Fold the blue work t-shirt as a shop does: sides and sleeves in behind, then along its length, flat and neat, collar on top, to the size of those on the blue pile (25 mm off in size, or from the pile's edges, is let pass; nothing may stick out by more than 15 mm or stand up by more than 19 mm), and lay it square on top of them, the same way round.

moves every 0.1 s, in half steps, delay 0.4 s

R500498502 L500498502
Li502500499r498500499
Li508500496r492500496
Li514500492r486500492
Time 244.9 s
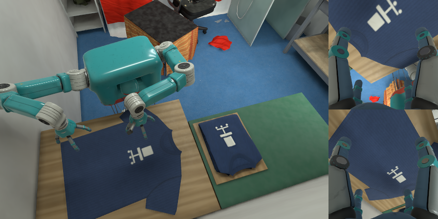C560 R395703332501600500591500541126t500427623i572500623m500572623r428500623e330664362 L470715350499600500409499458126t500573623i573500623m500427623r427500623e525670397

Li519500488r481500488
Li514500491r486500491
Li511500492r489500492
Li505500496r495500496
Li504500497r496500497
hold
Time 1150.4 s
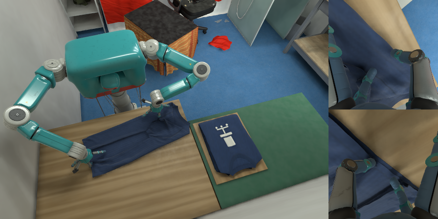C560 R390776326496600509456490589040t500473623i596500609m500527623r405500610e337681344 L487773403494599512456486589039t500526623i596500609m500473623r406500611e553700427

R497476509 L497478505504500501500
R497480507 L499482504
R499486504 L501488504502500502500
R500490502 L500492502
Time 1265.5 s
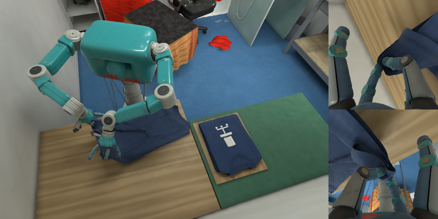C560 R400737368509599514457491590000t500496621i575500622m500507625r424500622e340686408 L425737315480571432451553569000t500507620i575500622m500495625r425500622e502684375

R508498513 L514498514502498500500 B510475507
R526498512500494500500 L537498517502494500500 B512475509
R533496517500492500500 L542496524500494500500 B514474510
R528498522500494500500 L538496527498494500500 B515474512
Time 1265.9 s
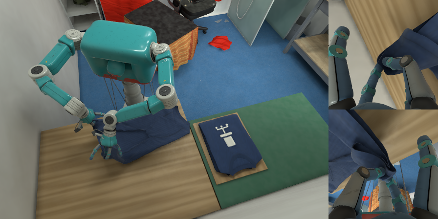C560 R399736368509599513458491590000t500496621i575500622m500507625r424500622e340686409 L424736316480570431451554569000t500507620i575500622m500495625r425500622e502684373

R526498522500496500500 L537498529500494500500 B516474512
R524496525500496500500 L535498529500494500500 B517474511
R524496527500496500500 L531496532500496500500 B518473511
R523498529500496500500 L529496532500496498500 B518473511
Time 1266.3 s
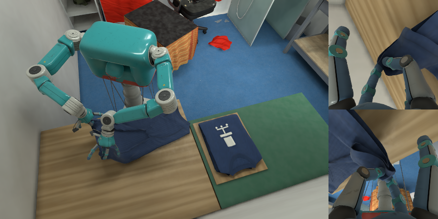C560 R399737368509599514458491590000t500496621i575500622m500507625r424500622e339686408 L424736316479570432452553570000t500507620i575500622m500495625r425500622e504683366

R523498529500494500500 L531498532500496498500 B518473510
R523496529 L531498532500496500500 B518473510
R522496527500496500500 L529496530500496500500 B517472511
R522498525500496500500 L528496528500494500500 B516472512
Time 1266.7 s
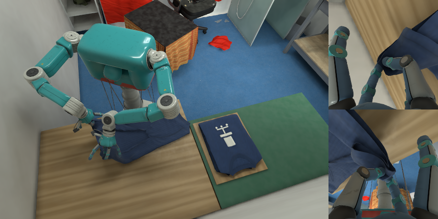C560 R400737368509599514458491590000t500496621i575500622m500507625r424500622e337686404 L425737316480570432451553569000t500507620i575500622m500495625r425500622e506682358

R522498523500496500500 L528496528 B515472513
R519498519500496500500 L526498524500496500500 B514472514
R519496517500496500500 L523498521500496500500 B512471514
R514496514 L519496517 B510471515
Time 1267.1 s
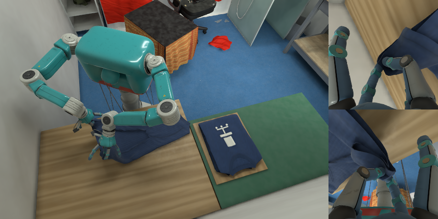C560 R399737368509599514457491590000t500496621i575500622m500507625r424500622e334686400 L424737315480570432452554569000t500507620i575500622m500495625r425500622e505681350

R512496512500498500500 L518496513500498500500 B508471517
R509498509 L514496510 B506471517
R505498505 L505498505500498500500
R499498504 L499496504500500500500
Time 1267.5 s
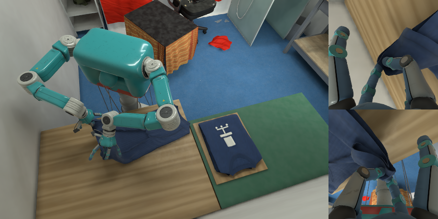C560 R400737367508599514457491590000t500496621i575500622m500507625r424500622e333685397 L425737315480570432451553569000t500507620i575500622m500495625r425500622e505681344

R495496505500502500500 L490496503500502500500
R486498504500504500500 L480496501500504500500
R486498504500504498500 L478498499500506500500
L488498500
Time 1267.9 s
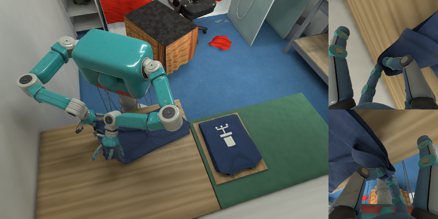C560 R403737366508599514454491588000t500496621i575500622m500507625r424500622e334685392 L430737315483570431448553567000t500507620i575500622m500495625r425500622e509680345

R498496502500502500500
L500496502
hold
hold
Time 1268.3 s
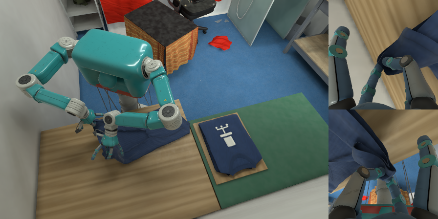C560 R401737367509599514455492589000t500496621i575500622m500507625r424500622e332686393 L427737316481571432450553568000t500507620i575500622m500495625r425500622e507681345

B500500500
hold
hold
R502498500 L504498499
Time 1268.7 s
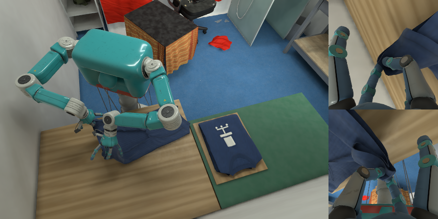C560 R401737367509599514456491589000t500496621i575500622m500507625r424500622e331686393 L427737315481570432450553569000t500507620i575500622m500495625r425500622e507681345

hold
hold
hold
hold
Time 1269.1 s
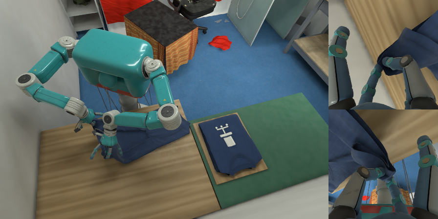C560 R401736368509599514456492590000t500496621i575500622m500507625r424500622e331686394 L426736316481570432450553569000t500507620i575500622m500495625r425500622e506681345

hold
hold
hold
L498496502
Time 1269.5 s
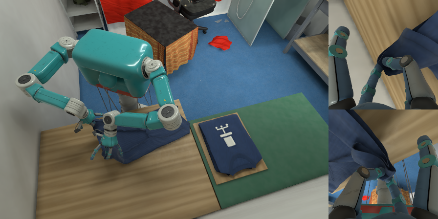C560 R401737367509599514456491589000t500496621i575500622m500507625r424500622e332686393 L427737316481570432450553569000t500507620i575500622m500495625r425500622e507681345

hold
R498498502
hold
hold
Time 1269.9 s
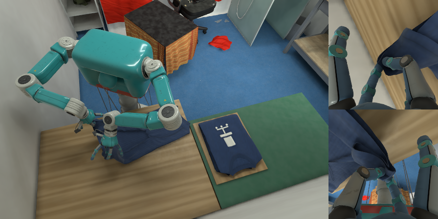C560 R401737367509599514456491589000t500496621i575500622m500507625r424500622e332686393 L427737316481570432450553569000t500507620i575500622m500495625r425500622e507681345

hold
hold
R500496500 L498498502
R498496498 L496496501502500500500
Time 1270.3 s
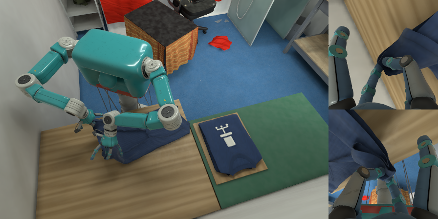C560 R401737367509599514456491589000t500496621i575500622m500507625r424500622e331686393 L427736316481570432450553568000t500507620i575500622m500495625r425500622e507681345

R495498497498500500500 L494496499
R491498495 L490496498504500499500
R489500492498500502500 L486498498506500497500
R486500488496498503500 L483498496508500497500
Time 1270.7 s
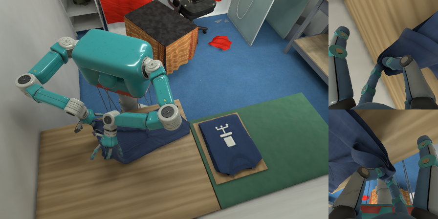C560 R401737367509599514456491589000t500496621i575500622m500507625r424500622e331686393 L427737316481571432450553569000t500507620i575500622m500495625r425500622e506681345

R483502484496498503500 L481500493508500499500
R482504485497500505500 L478500491510500499500
R480506485495500505500 L474500490512500496500
R477508483494500503500 L472502490512500496500
